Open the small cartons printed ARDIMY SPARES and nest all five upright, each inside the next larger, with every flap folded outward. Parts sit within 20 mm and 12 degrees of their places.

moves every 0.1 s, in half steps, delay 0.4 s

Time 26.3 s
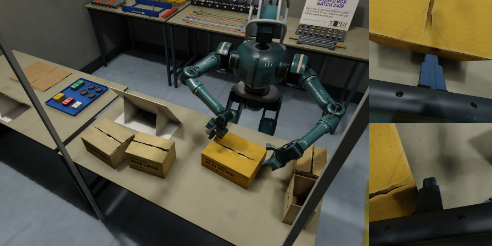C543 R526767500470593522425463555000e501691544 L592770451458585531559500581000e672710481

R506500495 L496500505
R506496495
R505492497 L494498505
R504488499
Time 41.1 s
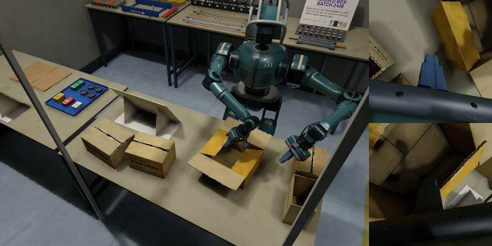C543 R543758477449585509420457458000e530690529 L605743436449586499472485595000e689697486

R455472542485500481500 L422530553473516466500
R454484546484502478500 L421532557474518462500
R451496548484502476500 L419532558475518461500
R452510546484500476500e419502583 L421530557477518461500
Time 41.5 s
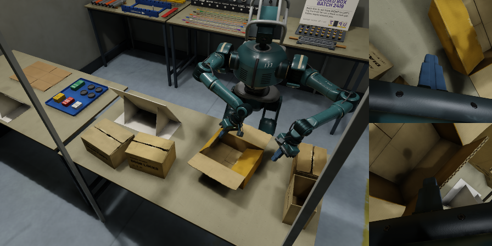C543 R536747485453588505418459459000e517680536 L596747442461592492477499597000e685695484

R455522542484500478500 L424530554478518464500
R458532541484500478500 L430528549481516467500
R463542539484500478500 L446522539486512472500
R468548536484500478500 L462514528491508481500
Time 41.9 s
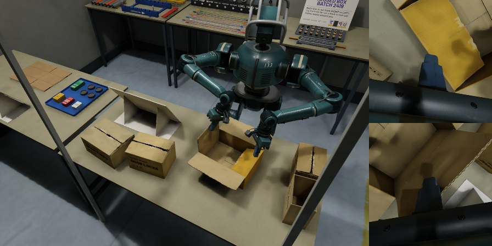C543 R525745495469595494412469464000e497677551 L578754454486596477494523597000e663691479

R473554531484500476500 L481508515495504490500
R478556524484500478500 Le484494505
R484536516486500483500
R489506509491500489500
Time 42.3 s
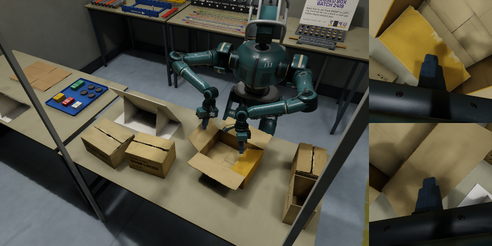C543 R516753504485597481408480467000e482682570 L564759464506593465511534593000e636690481

R495468503495500494500
R497440501499504497500
R492430498497518495500
R483434493493534489500
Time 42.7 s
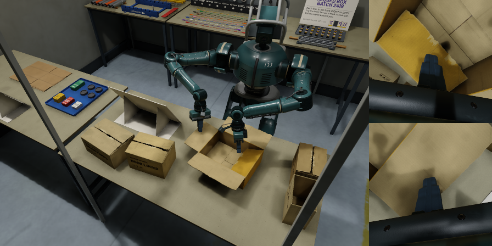C543 R512762509499596470405490469000e475691586 L562760465508593463513535593000e630689482

R475450488489552482500e499488523
R471464485486564477500e499490523
R469468484486568472500
R469468484484568472500
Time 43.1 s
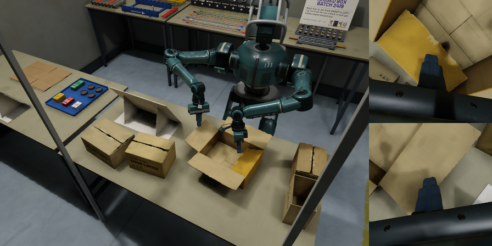C543 R510749509501594467403493479000e475688591 L562760465508593464513535593000e630689482

R471470485484562472500
R477476486487552475500
R486486491492530485500
R495496496497510495500
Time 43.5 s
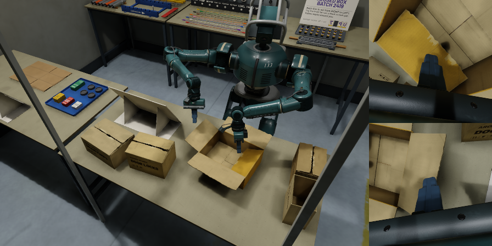C543 R504740506500590457404512526000e474687596 L562760465508593464513535593000e630689482

hold
hold
L490518505501502498500
L482540511
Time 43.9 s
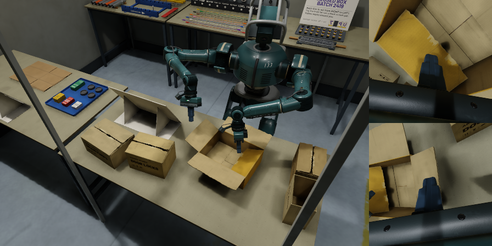C543 R500736503499587450420529553000e474688600 L562760465508593464513535593000e630689482

L479560514499500497500
L481570513495500494500
L489572509494500492500
L497564501491500489500
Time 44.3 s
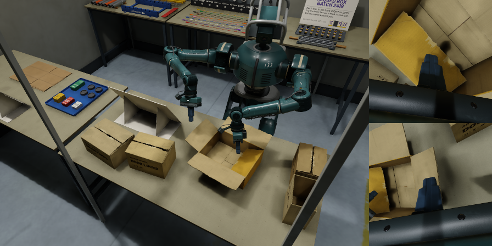C543 R500736503499587450420529553000e474688600 L561763466508593464514535593000e629690482

L511554493483500480500
L519538485476500471500
L528522479472502464500
L528506479472500462500
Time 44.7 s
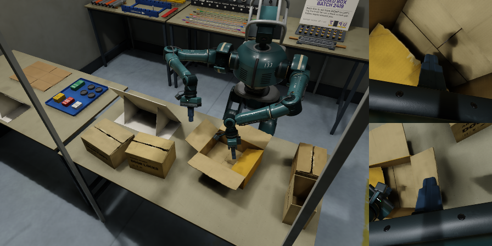C543 R500736503499587451420529553000e474688600 L558778468513591461515537592000e621699485

L519490487481500475500
L508478494
L501472498499500502500
L497474501505500506500
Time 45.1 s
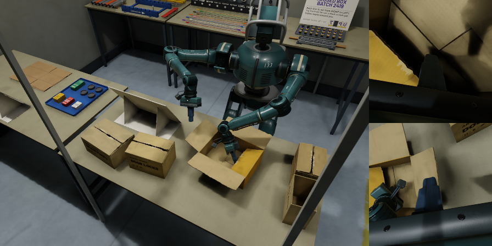C543 R500736503499587451420529553000e474688600 L563785464533577445526548584000e611705491

L495472503508500509500
L497472503508500509500
L497472503508500509500
L497472501508500509500
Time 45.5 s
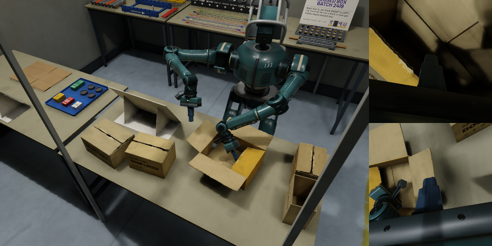C543 R500736503499587450420529553000e474688600 L564780464538572441529551581000e608704493

L498468499507500511500
L500464500509498511500
L503454497510498514500
L508448494510500514500
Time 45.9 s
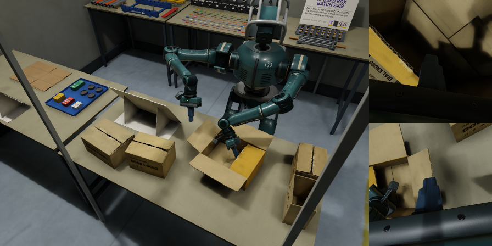C543 R500736503499587450420529553000e474688600 L563774464532577446526548584000e612699490

L516444488
L526442485503500503500
L534442479
L541446475503500503500
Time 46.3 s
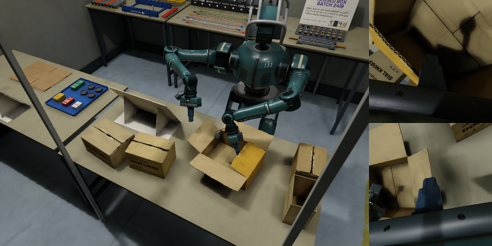C543 R500736503499587450420529553000e474688600 L563765464525584451521545587000e618693487

L546454473508500509500
L551464472514500517500
L553476471517500520500
L555484467516500522500
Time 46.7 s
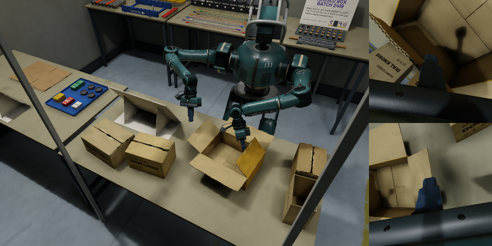C543 R500736503499587450420529553000e474688600 L570752460522586453520543588000e628685484

L557498466518500523500
L557512466518500523500
L554524469518498523500e578520504
L549532471517500520500e569524507
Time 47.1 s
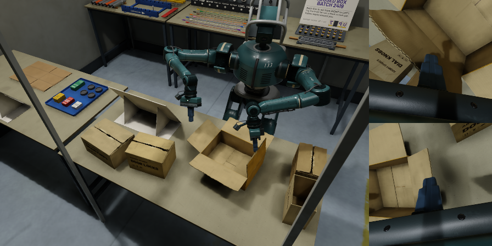C543 R500736503499587450420529553000e474688600 L581745454510592462515536592000e647681480

L546542475516500522500
L543550478518500523500
L536556480518500523500
L528554484515500519500
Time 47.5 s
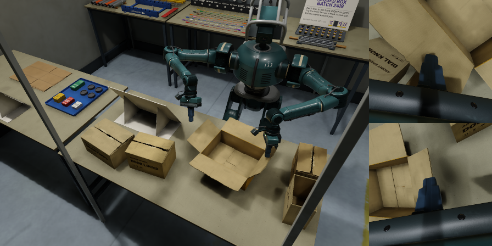C543 R500736503499587450420529553000e474688600 L593748447494597475509525596000e667685480

L519532487512500516500
L509500492509500511500
R499500502 L505466497
L501440498501496503500
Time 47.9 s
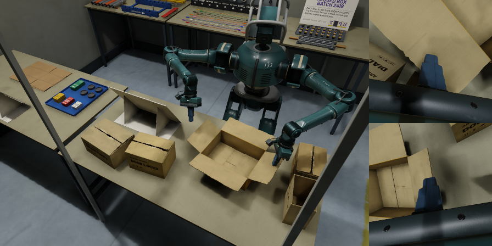C543 R500736503499587450420529553000e474688600 L602760442477597488506514599000e680694482

L498430493505482506500
L497436484510464509500
L494450473514448515500
L493464468519436519500e503488503
